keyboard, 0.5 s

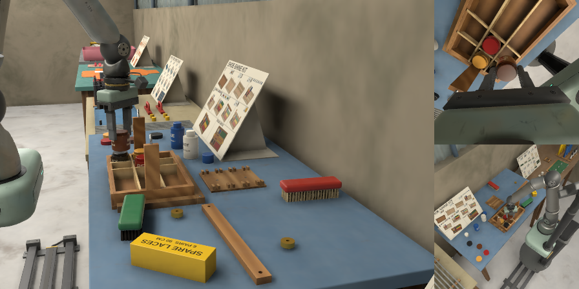R -260 312 1169, -1 100 0, -49 0 -87, 48. Base. Camera 441, 0 28 96, 100 0 0

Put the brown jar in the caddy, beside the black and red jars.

> d1 f25 s2 x10
